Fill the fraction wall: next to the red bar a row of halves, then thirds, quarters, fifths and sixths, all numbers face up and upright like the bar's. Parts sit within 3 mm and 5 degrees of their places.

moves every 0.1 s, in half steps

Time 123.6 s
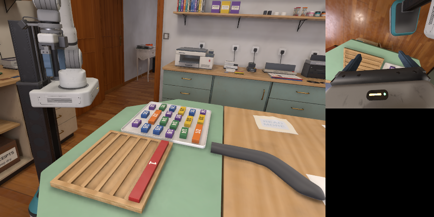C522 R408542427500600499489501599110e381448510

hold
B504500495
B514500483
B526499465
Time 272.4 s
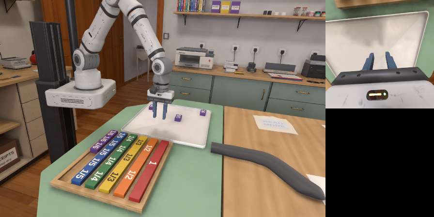C522 R504595459500600500404500528034e451469494

R574502573
R573504571
R572508570
R562512561
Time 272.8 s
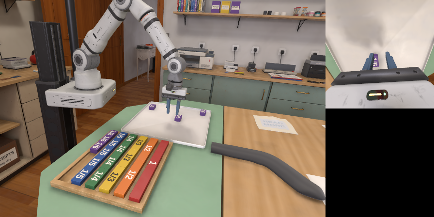C522 R520596474500600499404500527034e460473502

R545514546
R527516528
R511514511
R501510502
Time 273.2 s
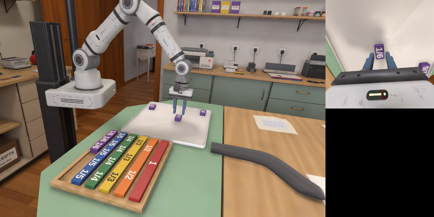C522 R527599481500600500404500527034e465476505

R499504498
hold
hold
hold
R500512500500500500510
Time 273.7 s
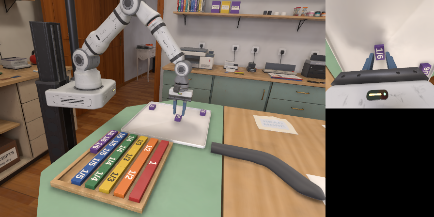C522 R527600481500600500404500527034e465476504

R500524500
R500526500
R498518501
R498510501
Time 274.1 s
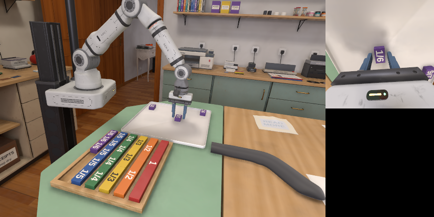C522 R527604481500600500404500527044e467479504

hold
hold
R500498500
hold
hold
R500500500500500500479
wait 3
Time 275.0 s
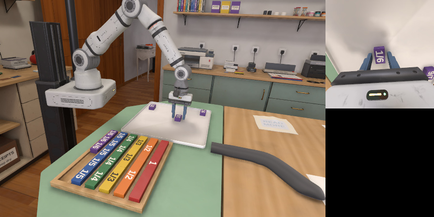C522 R527605481500600500404500527044e467479504

hold
hold
hold
hold
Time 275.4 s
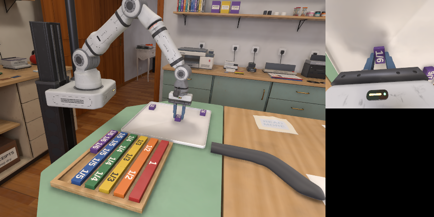C522 R527605481500600500404500527029e467479503

hold
hold
R500486500
R500462500500500500490
R492450490500510500500
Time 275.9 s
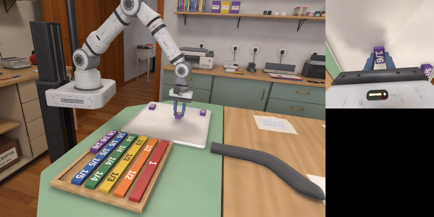C522 R527602481500600500404500527029e466477504

R474460474500526500500
R457474453500546500500
R443482437500564500500
R433486426500574500500
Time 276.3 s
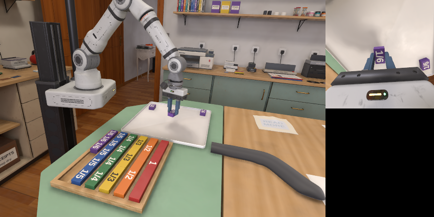C522 R519595472500600500417500556029e458472501

R429492423500576500500
R429498423501576502500
R429500423499578503500
R428500421498578501500
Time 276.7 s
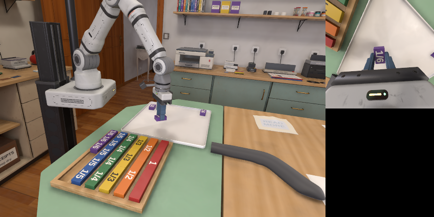C522 R502594453500600500468500595029e450469492

R428498421498576501500
R429500423499576503500
R430500425501578502500
R429500423500578500500
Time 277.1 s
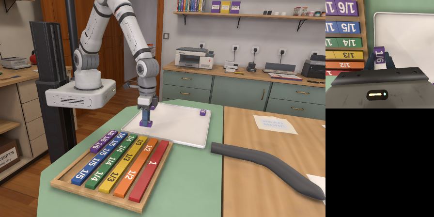C522 R488594439500600501517499598029e443469484

R428500421498578501500
R429500423498578501500
R429500423498576501500
R429498423498576501500
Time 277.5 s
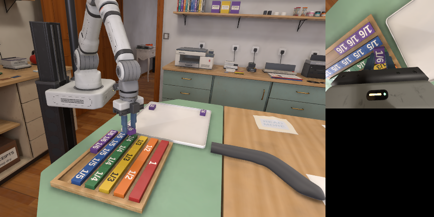C522 R471594420500600500573500568029e435470476

R429498423501578502500
R431500423501578502500
R429502423498578501500
R429502423498576501500
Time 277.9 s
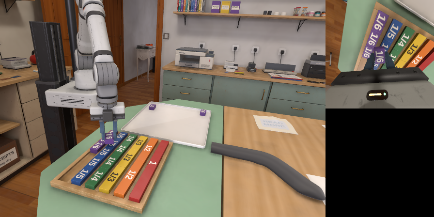C522 R458594405500600500597500523029e427474467

R433504426500574500500
R441508436500566500500
R456510451498550501500
R472510470498530501500
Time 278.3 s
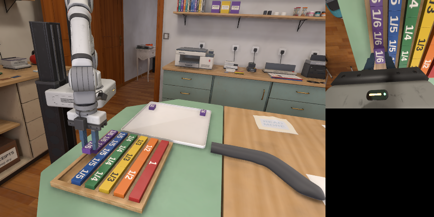C522 R445596392500600500597500476029e421479460

R489512489
R499510498
hold
R500500500
hold
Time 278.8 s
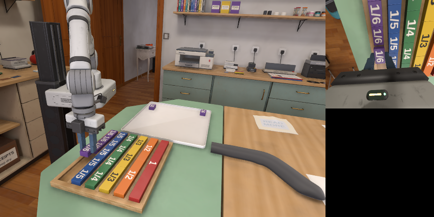C522 R444598390500600500596500471029e421480458

hold
R500508500
R501518502
R501524502
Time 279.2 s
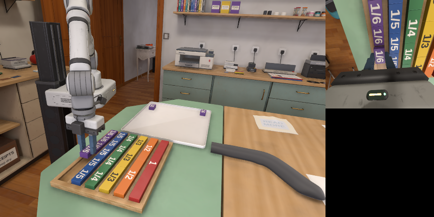C522 R444599390500600500596500471029e421481457

R501522502
R501516502
R500510504
hold
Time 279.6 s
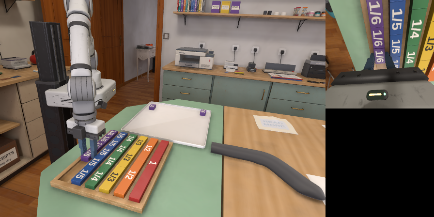C522 R444603390500600500596500471029e421483456

hold
hold
R500502500501500502510
R500502500501500502505
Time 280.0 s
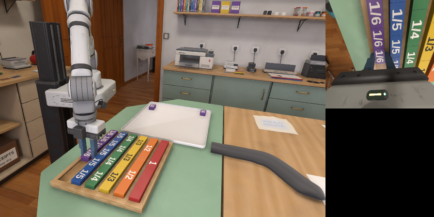C522 R444603391500600500596500472033e421483456

hold
hold
hold
hold
R500496500
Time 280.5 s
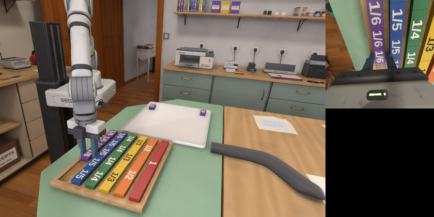C522 R444603391500600500596500471034e422483456

R500480500
R502464504
R508464525
R518474549
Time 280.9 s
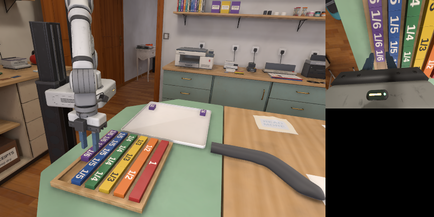C522 R445597394500600500596500471034e421479459

R530482576
R538488597500498500500
R541492604
R542496606
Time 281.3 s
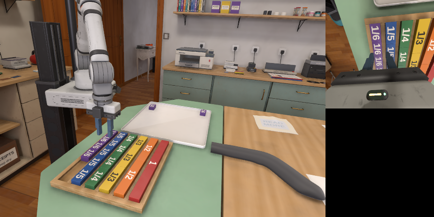C522 R453595414500600499596500472034e425470470

R540498607
R540500607502498499500
R539500605
R541500604
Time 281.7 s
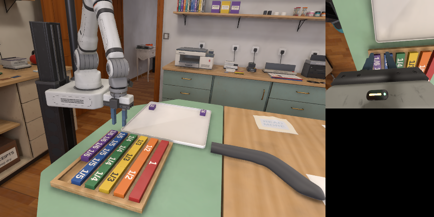C522 R461595434500600500596500473034e429463482

R541498604500498500500
R540498607
R540500607
R541500604
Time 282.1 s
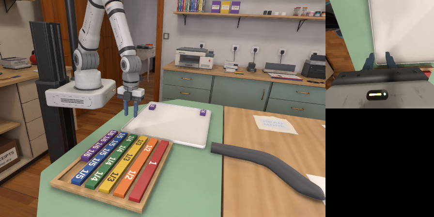C522 R471595460500600499597500474034e433459494

R541500604
R541500604502498499500
R541500604
R541500604
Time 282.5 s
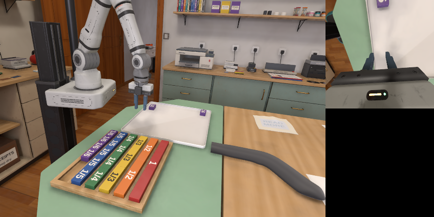C522 R479595482500600500597500475034e437457505

R542500606500498500500
R542502606
R542506602
R540510596
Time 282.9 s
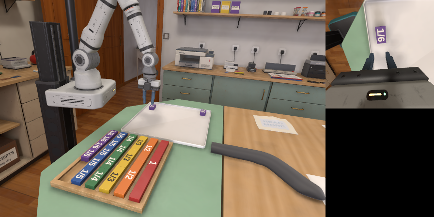C522 R488596505500600499597500475034e442457516

R532514578
R522516554
R511516526
R506514508
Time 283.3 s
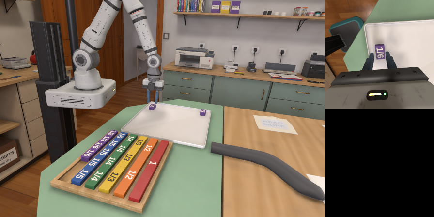C522 R492599515500600500597500475034e447459522

hold
R500502500
hold
hold
R499512498500500500510
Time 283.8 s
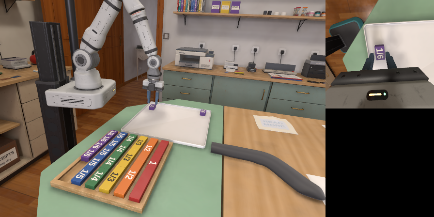C522 R492600515500600500597500475034e448460522

R499524498
R501526497
R500520500
R500510500
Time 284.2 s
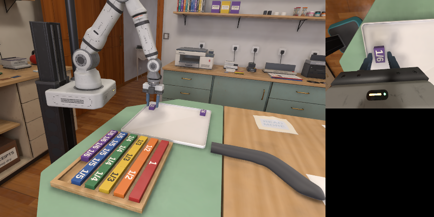C522 R492605514500600500597500475044e453462521

R500504500
hold
hold
R500498500500500500479
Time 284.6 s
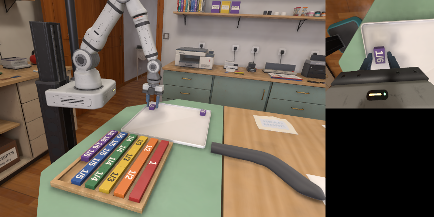C522 R492605514500600500597500475044e453463521

hold
hold
hold
hold
hold
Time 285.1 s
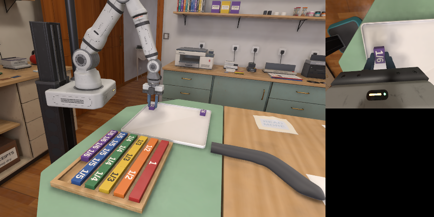C522 R492605514500600500597500475029e453463521

R500496500
R500474500500500500490
R498454496
R488454477
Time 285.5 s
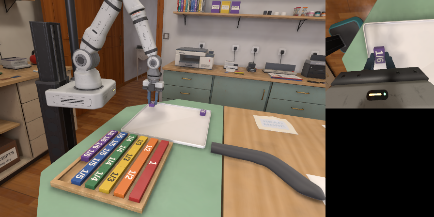C522 R492599514500600500597500476029e449460522

R480466452
R472478423
R465484404
R461490395500502500500
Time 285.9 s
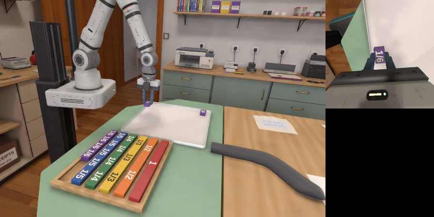C522 R486595499500600500597500475029e441456515

R460496393
R459500391
R459500391
R459500391
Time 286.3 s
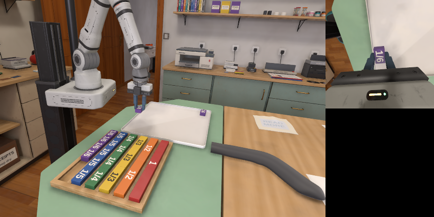C522 R478594476500600501597500475029e436457504

R460500393
R460500393498502501500
R459500391
R459502391
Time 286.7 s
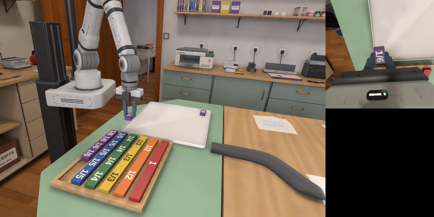C522 R468594451500600500596500474029e432459493

R459502391
R460500393500502500500
R460500393
R461500391
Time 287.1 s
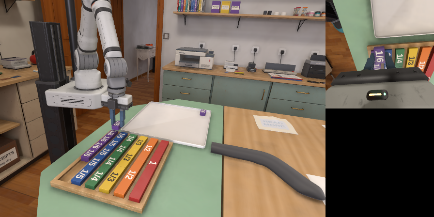C522 R459594428500600501596500473029e428464481

R459500391
R460500393
R460502393498502501500
R460502393
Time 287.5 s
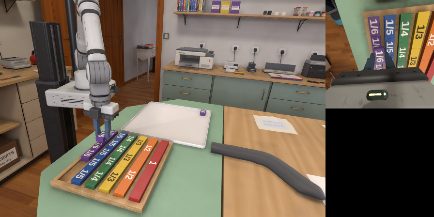C522 R451594407500600500596500472029e424471468

R461502395
R461504397
R463506401
R470508422
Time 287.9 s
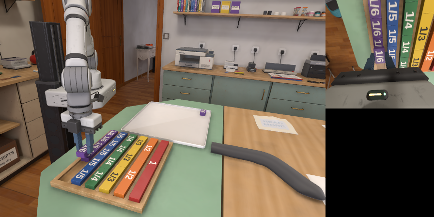C522 R443595385500600500596500472029e420482457

R480508448
R491510473
R496512491500502500500
R500508500
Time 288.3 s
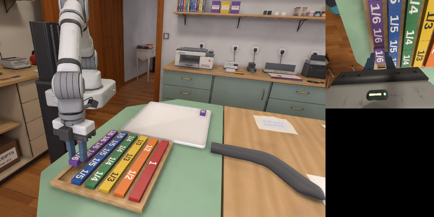C522 R440597378500600500596500471029e419487452

hold
hold
hold
R500508500
R500518500
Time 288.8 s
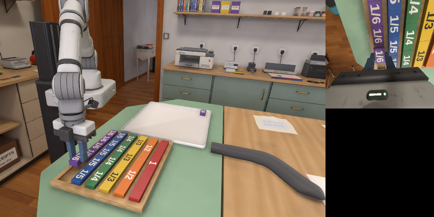C522 R440598378500600500596500471029e419488452

R501524502
R501522502
R502516504
R502510504
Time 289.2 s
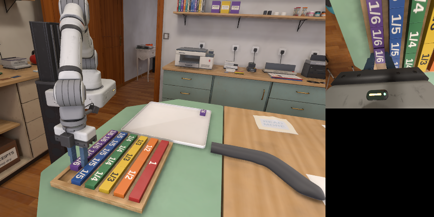C522 R440603378500600500596500471029e419490450

hold
hold
R501502502500498500510
R501502502500498500505
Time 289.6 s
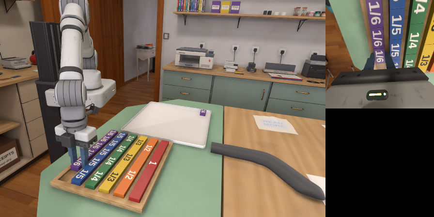C522 R441603379500600500596500472031e420489451

hold
hold
R500490500
R500470500
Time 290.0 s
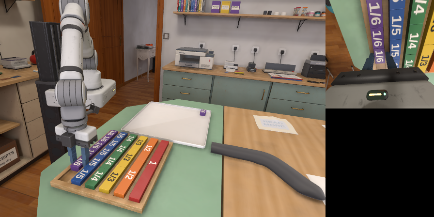C522 R441602379500600500596500472034e420489451

R508462510
R525468524
R545480546
R563486563500502500500
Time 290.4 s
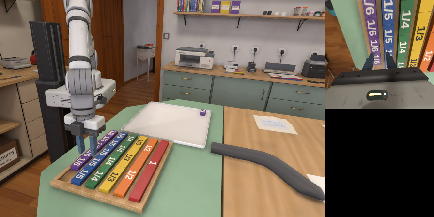C522 R447596386500600500596500472034e422484456

R572490574
R576494579
R576498579
R575500577
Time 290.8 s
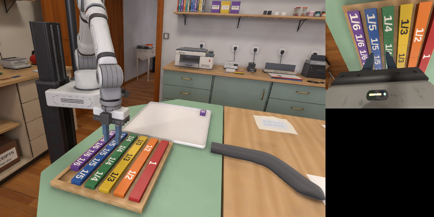C522 R464595402500600499596500471034e429477465

R575500577
R577498576
R577500576
R575500577
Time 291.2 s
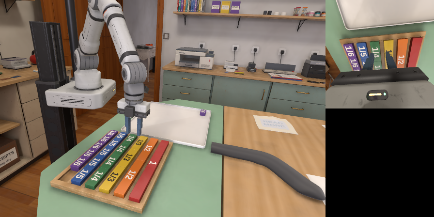C522 R480595419500600500596500471034e438474473

R575500577
R575498577
R575500577500502500500
R577500576
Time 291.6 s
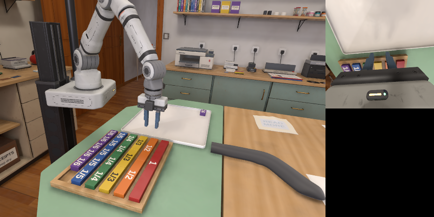C522 R497595435500600499595500470034e446473481

R578500578
R575500577
R575500577
R575500577
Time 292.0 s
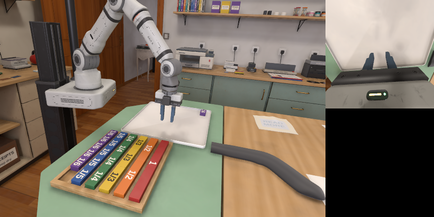C522 R511595450500600499595500470034e455474490

R577498576
R575500577
R575500577
R575500577
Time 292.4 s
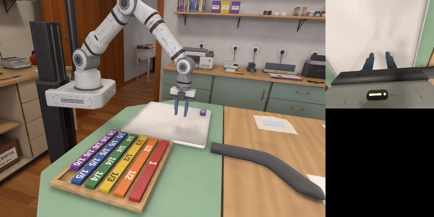C522 R529595469500600500595500470034e463477498

R575500577
R577500576
R577500576500502500500
R575502577
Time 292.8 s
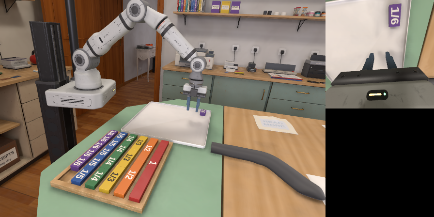C522 R546595485499600500595500469034e472483506

R575506577
R575508575
R564512565
R546516548
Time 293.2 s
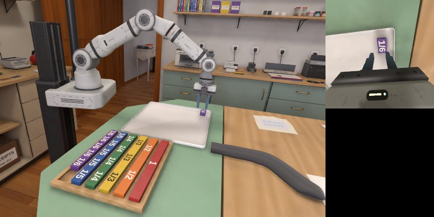C522 R559597499499600500595501469034e480492514

R527516528
R511514511
R503510501
hold
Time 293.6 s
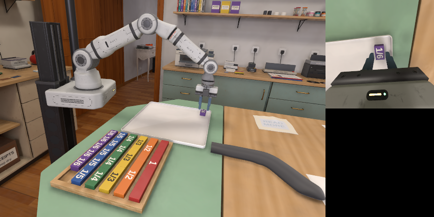C522 R563600503500600500595500469034e483496516

R500500500
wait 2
R498512501500500500510
R498522501
R498524501500502500500
